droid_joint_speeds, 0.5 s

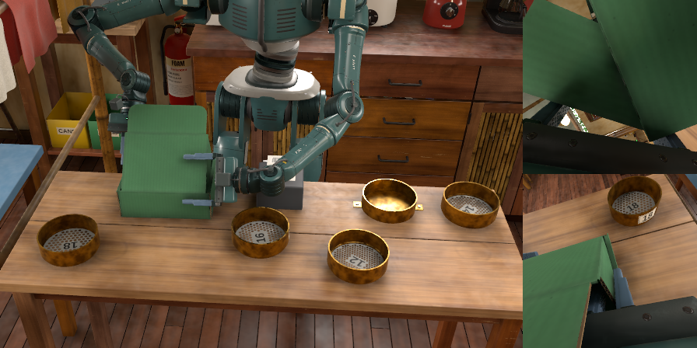R joints 50 69 -73 119 -147 53 61, 493 -284 111, 65 6 -75, 8 -100 -1, 14. L joints 46 6 -56 49 -46 53 131, 541 -111 110, 6 -100 -7, 60 9 -80, 100. Torso joints 476. Base. Camera 1724 286 1010, -80 -14 -58, -18 98 1

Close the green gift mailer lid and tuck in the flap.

[0.08, 0.38, 0.13, 0.48, 0.27, 0.11, -0.02, 0.88, 0.00, 0.00, 0.00, 0.00, 0.00, 0.00, 0.00, 0.09, 0.000, 0.000, 0.000, 0.000]
